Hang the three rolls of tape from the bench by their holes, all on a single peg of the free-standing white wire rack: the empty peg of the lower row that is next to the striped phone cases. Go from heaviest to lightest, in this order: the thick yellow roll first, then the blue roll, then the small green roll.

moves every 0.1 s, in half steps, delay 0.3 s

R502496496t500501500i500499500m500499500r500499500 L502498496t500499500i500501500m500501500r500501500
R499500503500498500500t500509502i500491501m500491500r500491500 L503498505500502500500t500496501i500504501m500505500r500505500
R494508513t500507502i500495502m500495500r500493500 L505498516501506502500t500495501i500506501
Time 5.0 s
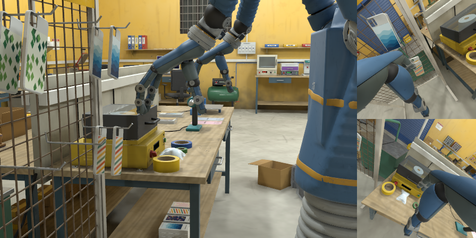C509 R534539717500600500402500519153t526483696i537667699m507668700r478668694e594389653 L492541571500600500598500481154t527517696i537333698m507332700r478331694e563391502

R486522530497494499500t500517504i500490502m500492500r500492500 L508502538501514502500t500493501i500507501m500505500r500505500
R480534549497492499500t500505500i500496500 L509508558502520503500m500505500r500505500
R474548570497488499500t500501499i500499499m500495500 L512518581502528503500t500495501i500501500m500501500
R472560585497488499500r500499500 L512528599504536502500t500490502i500504501m500503500
R471568595497488499500i500502499 L513536608506540501500t500501500i500500499m500502500e427556527
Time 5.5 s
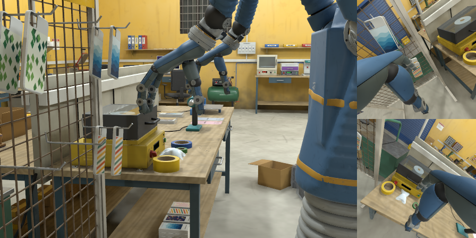C509 R532541720501600499401501517134t527496700i537654702m507659700r478659694e592391656 L493541575499600500597501476144t527510698i537341700m507338699r478338694e562391503

R473572601497490499500t500512502i500495501m500496500 L514544613507542500500i500499499e417568523
R476572602498490501500t500499500i500498500m500499500 L512548609508544502500e411578518
R477570601499490503500t500497499m500501500 L509552609508544502500i500499500e411588518
R480570601502492503500 L507554605511544502500e410596516
R479572602502492503500 L505554602511542502500e414600518
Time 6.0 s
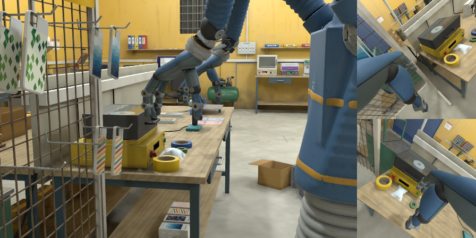C509 R525558742504600494400504506128t527500699i537654701m507654700r478657694e580407685 L495551601499600502585502447141t527508698i537342699m507342699r478341694e549402512

R476576599503492505500 L502556599511542502500
R473578597503492505500 L501556597512542504500
R469580592506492506500 L500558595512544504500
R463582586509490506500 L497556590510542505500
R457586576510490508500 L495554587512542507500
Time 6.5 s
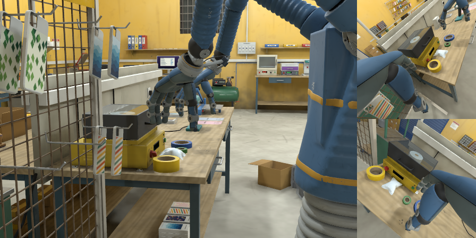C509 R520573762505600493400505498136t526494698i537656700m507656700r478657694e575424702 L496562622500600506565504424141t527509698i537342699m507342699r478341694e537415518

R452590565508488509500 L495552587510542508500
R452588551508490509500 L493550584510542508500
R454582532508490509500 L490548583508542509500
R466566517510494508500 L488546580508540512500
R479548504 L488544577508540512500
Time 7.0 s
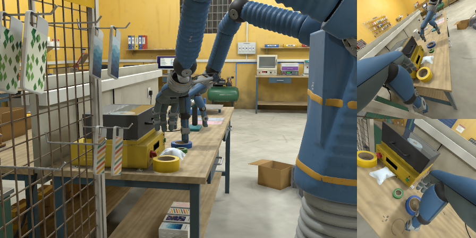C509 R511593781504600496401503489136t526494698i537656700m507656700r478657694e570450717 L495575644500599510535510407141t527509698i537342699m507342699r478341694e526434527

R489526498 L489542574506540513500
R497510495503500505500 L487538571506540513500e499596579
L486538569504540514500e508596585
L483536569503538515500e515600588
L484536563501536516500
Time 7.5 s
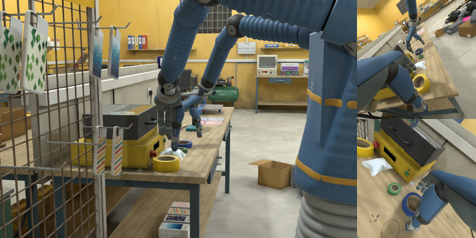C509 R505607785501600499401501485136t526494698i537656700m507656700r478657694e569467722 L492586662498599513501513401141t527509698i537342699m507342699r478341694e522452541

L485536553500530514500
L491532537502522513500
R501494494 L494530520502512511500
L498520508503506508500
L501510502
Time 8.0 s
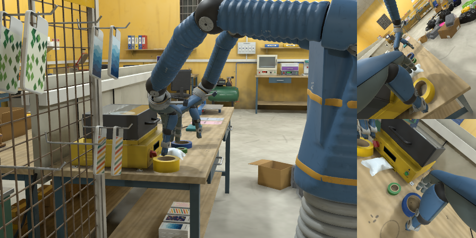C509 R505607785500600500401500485136t526494698i537656700m507656700r478657694e569467722 L488595676494599514471511405141t527509698i537342699m507342699r478341694e525470558

hold
L502496496501498502500
L502496496
hold
hold
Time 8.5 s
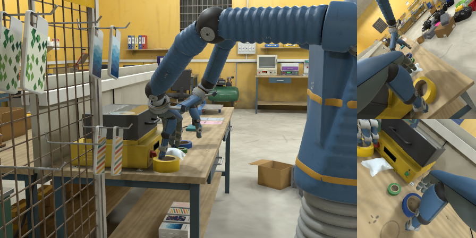C509 R505607785500600500401500484136t526494698i537656700m507656700r478657694e569467722 L487599679490598515467511406141t527509698i537342699m507342699r478341694e527477562

hold
R504492495
R506490494
hold
hold
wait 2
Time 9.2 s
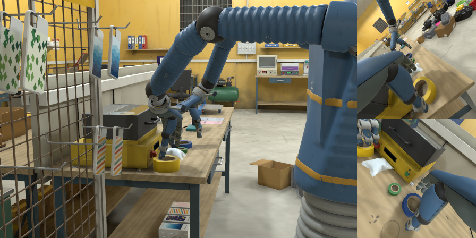C509 R505607785500600500401500484136t526494698i537656700m507656700r478657694e569467722 L487599679490598515467511406141t527509698i537342699m507342699r478341694e527477562

L494506499
R501496497 L489516502t500496500i500504500m500504500r500504500
R493502500 L489532502t500493501i500505501m500502500
R486514504t500504500i500497500m500496500r500496500 L493544500500498500500t500498500i500503500m500503500
R484532505i500496500 L496552498t500493501i500505501m500503500
R489548505t500503501i500501500m500499500e503584515 L501554497t500485502i500509501m500505500
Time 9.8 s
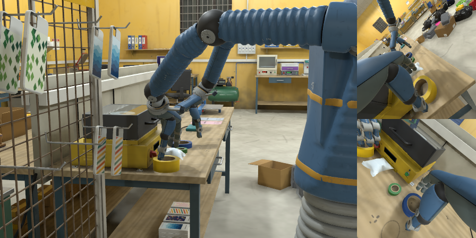C509 R505606785500600500401500484136t526494698i537656700m507656700r478657694e569466722 L485601679491598514467511406136t527506698i537345700m507344699r478343694e527479563

R496548501t500510501i500496500m500497500 L502546496t500501499i500498500m499500500
R499538498t499500500i500499500m500499500r500499500 L504534495i500495499m500498500
R502520496t500498499 L504518495
Rm500501500
Lt500501500
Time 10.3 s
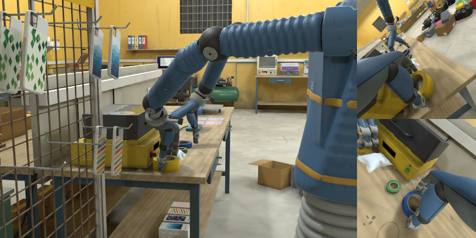C509 R502615786501600499401501484123t527503699i537651700m507651700r478653694e569476723 L484612680491599514468510406125t527498699i537349700m507347699r478344694e529491566

Rt500505500i500498499m500496500r500496500 Lt500494500i500504500m500504500r500504500
Rt500513500i500490499m500488500r500488500 Lt500487500i500512500m500512500r500512500
Rt500513500i500489500m500488500r500488500 Lt500487500i500512500m500512500r500512500
Rt500512500i500487500m500488500r500488500 L503496493t500488500i500512500m500512500r500512500
Rt500504500i500497500m500499500r500495500 Lt499500500i500505500m500505500r500505500
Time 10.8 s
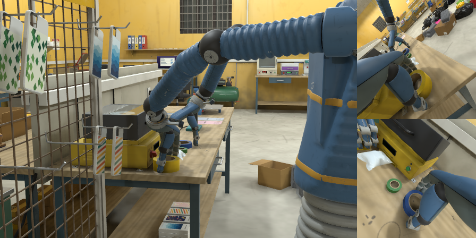C509 R502617786500600500401500484122t527501698i537650700m507649699r478650694e569478724 L484614680490599514468511406126t527500698i537349700m507348699r478347694e529494566

Rt500516500i500491500m500497499 Lt500494500i500503500m500501500r500505500
Rt501531498i500485500m500494499 Lt501479500i500510500m500504499
Rt502536497i499480500m500491499 Lt502465498i500517500m500508499
R502492496 L506496494t502462497i500520500m500510499
R502482496t502537496i499476499m500487499r500496500 L513492491t502462497i499523499m500512499r500502500
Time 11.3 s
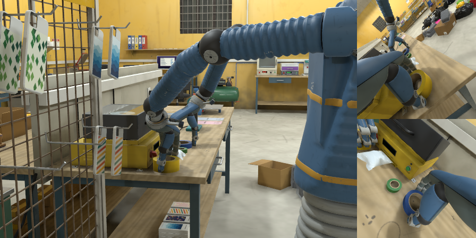C509 R502618786500600500401500484103t526512698i537641699m507640699r478637694e569478724 L484614680490599514468510406107t526492698i537359700m507359700r478362694e529493566

R505468497t502536496 L524488489m500513499
R510444493 L536478481t502463497r500502500
R520424490 L546466475
R529414486t502534497i500477499 L550444467
R536416481 L550428463t502465497i500522500m501512499
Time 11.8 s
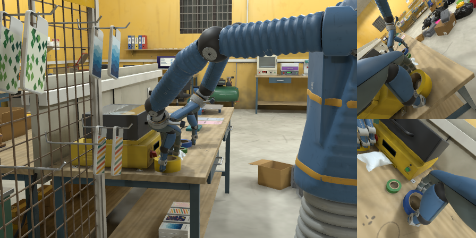C509 R502614786500600500401500484101t527513698i537641699m507640699r478633694e569474723 L487613679490598514468510406104t527489698i537359699m507359699r478365694e527489564

R533432485 L541422464
R526450488t501533497i499478500m501488499 L531430468
R516472495t501532497 L521446474
Ri499479499m500489499 L516462480
Ri499479499 L508478487
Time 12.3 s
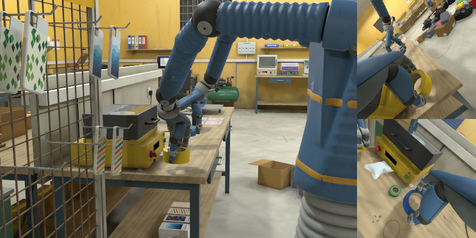C509 R508599783499600501401499485101t527513698i538641699m507640699r478633694e570459721 L496601673488598515468511406105t527489698i537359700m507359699r478365694e524473556

hold
hold
L502494496
hold
hold
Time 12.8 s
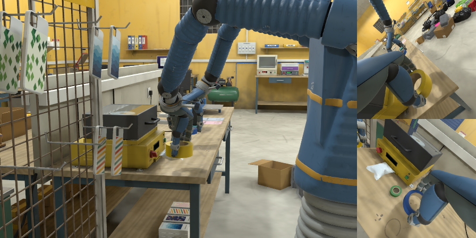C509 R509598783500600500401500484101t527513698i537641700m507640699r478633694e571457720 L498596670490598515468511406105t527489698i537359700m507359699r478365694e523465552

hold
L502494496
L503494493
hold
L504494495
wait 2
R507490486499498503500 L500494488502500503500
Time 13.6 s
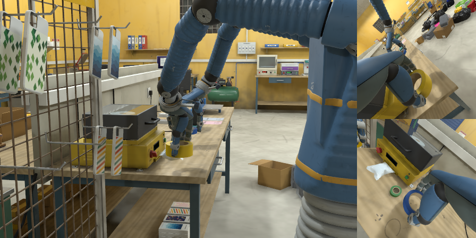C509 R509598783500600500401500484101t527513698i537641700m507640699r478633694e571457720 L498595669490598514468510406105t527489698i537359700m507359699r478365694e523464552

R513486472499496503500e504502507 L496494476504502509500
R522478450498490504500 L492494455508502516500
R526472430497486507500 L492492436510502522500
R529466405497480509500 L489492414514500529500
R528464389498476511500 L486490399517500534500
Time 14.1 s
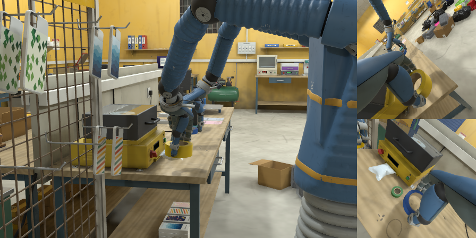C509 R510597781499600500401499483101t527513698i537641700m507640699r478633694e571455720 L498595668487598515467510406105t527489698i537359700m507359699r478365694e522464550

R524466379498474511500e511458488 L486492387520498535500
R520470377498472511500e510466489 L488490383519498533500
R514474379498472511500 L489490381518496531500
R510476376499472513500 L491488380518496531500
R506478374500472514500 L490488375518494531500
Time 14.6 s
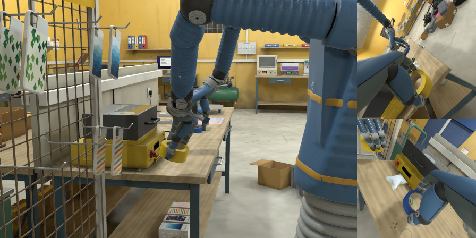C509 R515591759491600499406491468101t527513698i537641700m507640699r478633694e576441718 L493593648463589527466513407105t527489698i537359700m507359699r478365694e514466521

R503478369501472516500 L491486372518492531500
R501480366503470515500e497484485 L491484370517490530500
R496480366504470517500 L492484371516488528500
R493484366504470517500 L492482371515488526500
R492484367505470518500 L493482373514488525500e577566361
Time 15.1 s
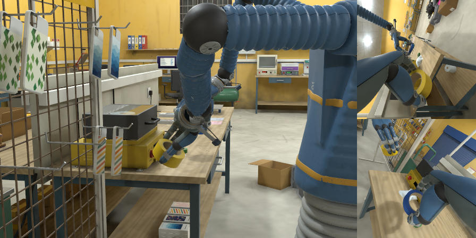C509 R516586732479598499416482449101t527513698i537641700m507640699r478633694e579431714 L489589622440572536467518408105t527489698i537359700m507359699r478365694e514484480

R489488366505470518500 L491478372513486523500e587562369
R487488367505470518500 L492478374513486523500
R485488367506470520500 L489474373510486522500
R486490368506470520500 L490474375510486522500
R485492367508470519500 L487470377510486522500e596520409
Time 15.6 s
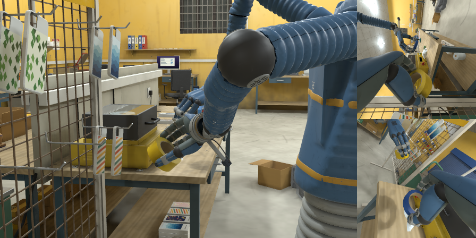C509 R513583703466594499432475431101t527513698i537641700m507640699r478633694e579426710 L486584594424554536472523407105t527489698i537359700m507359699r478365694e530500445

R483492368508472519500 L487470377509486521500e593512420
R481492369509472521500 L484468377506486520500e592500425
R482494371508470523500 L483466379506488520500
R482494371508470523500 L480464382505488518500
R481496372508470523500 L477464384503490519500
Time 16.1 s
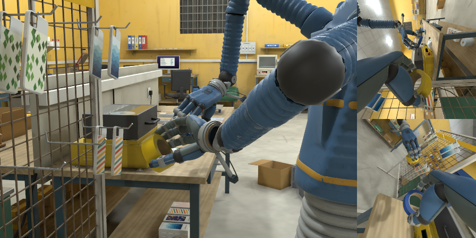C509 R508582674454589497453473416101t527513698i537641700m507640699r478633694e574425702 L483576566413538532477527406105t527489698i537359700m507359699r478365694e553506421

R481496372510472522500 L472462384503490519500
R483496372510472522500 L469460384503492519500
R483494372510472522500 L466458386502492518500
R483494372509470525500 L463456388502494518500
R484496374509470525500 L460458402501496516500
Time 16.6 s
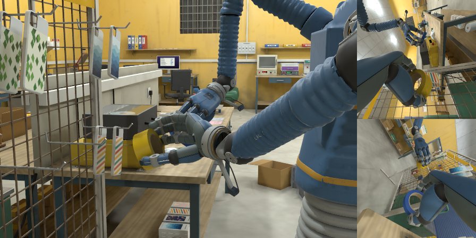C509 R502581642439579493478475405101t527513698i537641700m507640699r478633694e563427685 L477566537406522527479528406105t527490698i537359700m507359699r478365694e576499405

R486496376509472525500 L459462415502496513500
R489496385509474525500 L464472438499496510500
R492494400508478523500 L468480459500496507500
R497494423505482518500 L479488478
R499494443503486512500
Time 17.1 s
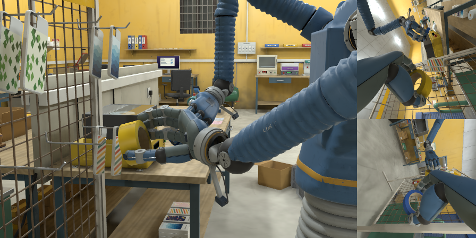C509 R498580617429569487500482402101t527513698i537641700m507640699r478633694e556430671 L470557517404511527477528407105t527490698i537359700m507359699r478365694e586494401

R501496468i498479499m502489499 L497496499498498501500
hold
R503496498499498503500
hold
hold
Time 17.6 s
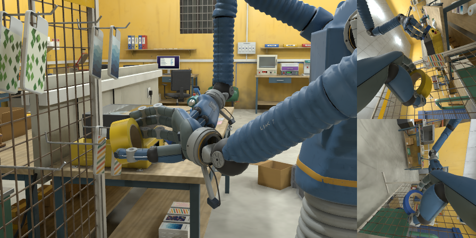C509 R497579602424562482512487402101t527513698i537641699m507640699r478633694e553432659 L466556512404509526477527406104t527490698i537359700m507359699r478365694e587493400

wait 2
R504498502
R503500505 L504494507
R504500507 L503494508
R503498505
hold
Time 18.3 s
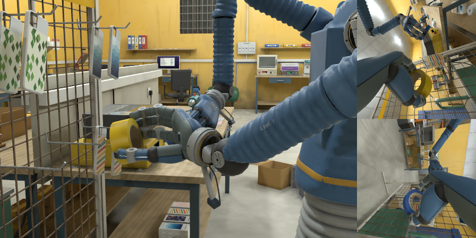C509 R497579602423561481513487402101t527513698i537641699m507640699r478633694e553432659 L466556512404509525478527406104t527490698i537359700m507359699r478365694e587494400

hold
L492498503501500502500
L478500507502500506500
L457504511501500509500
L442508514502500511500e436530530
L435510514502500511500e434534534
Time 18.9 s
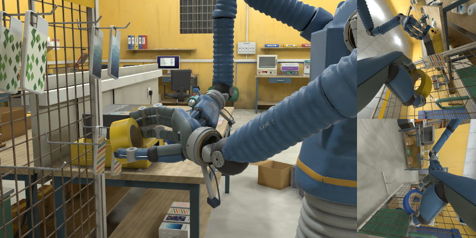C509 R497579602423561481513487402101t527513698i537641699m507640699r478633694e553433659 L466556513404509525478527406104t527490698i537359700m507359699r478365694e586494401

L433512515502500513500
L433514515501498516500
L434516517502498518500
L434520517503498519500
L436524516503498519500
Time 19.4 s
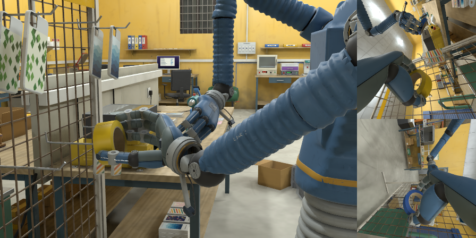C509 R497579602423561482513487402101t527513698i537641699m507640699r478633694e553433659 L453558516404500527475527407105t527490698i537359700m507359699r478365694e574499406

L433524515503496515500
L433520515499496510500
L433516515499496506500e447534551
L439516513e455534548
L454518511
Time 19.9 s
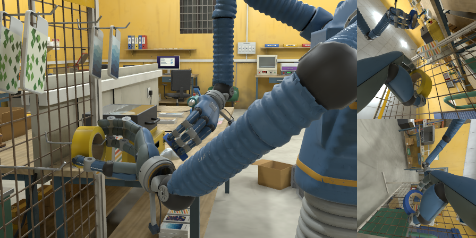C509 R497579602423561482513487402101t527513698i537641699m507640699r478633694e553433659 L438563519405486527470526408105t527490698i537359700m507359699r478365694e559508417

L473520506
L491514504
L498506501
hold
hold
